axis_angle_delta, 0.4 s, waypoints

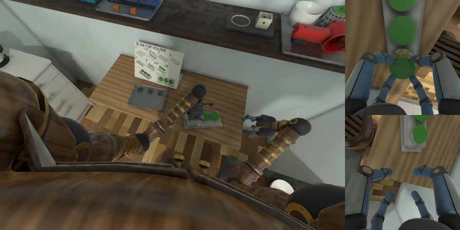R 516 -402 1001, 29 31 -91, 87 -48 11, 84, tips 0 -52 179, 52 0 179, 0 52 178, -52 0 179. L 530 -21 954, 0 1 -100, -46 -89 0, 69, tips 0 44 178, 45 0 178, 0 -44 178, -44 0 178. Camera 95 13 1821, 42 11 -90, 24 -97 0

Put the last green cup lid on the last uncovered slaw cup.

right position: 0.0 0.0 0.0; rotation: 0.85 -0.51 -0.13 0.4; gripper: 8.5; thumb: 0.0 -0.1 0.0; index: 0.0 0.0 0.0; middle: 0.0 -0.1 0.0; ring: -0.1 -0.1 0.0
left position: 0.0 0.2 -0.1; rotation: -0.34 -0.76 0.55 0.2; gripper: 5.5; thumb: 0.0 -0.6 -0.2; index: -1.0 0.0 -0.3; middle: 0.0 0.9 -0.3; ring: 1.0 0.0 -0.3
